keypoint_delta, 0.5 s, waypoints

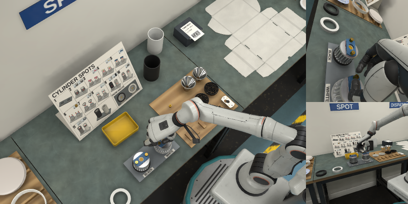R 90 1476 530, 0 100 1, -97 0 -23, 7, tips 24 46 155, 25 87 156, 9 62 105, -14 57 94, -30 56 85. Base. Camera 1566, 4 89 45, 100 -4 0

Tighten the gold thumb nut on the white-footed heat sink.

R500502501494501499503501498t500504500i500497500m501500499r500501500l500500500 B500500500
